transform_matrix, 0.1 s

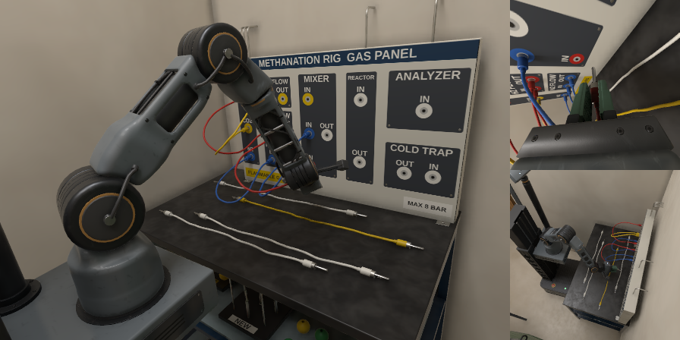R 625 -78 122, 84 32 -44, -22 -54 -81, 14. Base. Camera -157 -483 485, 74 57 -35, 58 -81 -10
matrix: 0.492 -0.219 0.843 0.625 -0.781 -0.539 0.316 -0.078 0.385 -0.814 -0.436 0.122; gripper: 0.014
base: 0.000 0.000 0.000

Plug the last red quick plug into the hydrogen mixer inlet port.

matrix: 0.519 -0.090 0.850 0.651 -0.752 -0.520 0.404 -0.046 0.406 -0.849 -0.338 0.117; gripper: 0.000
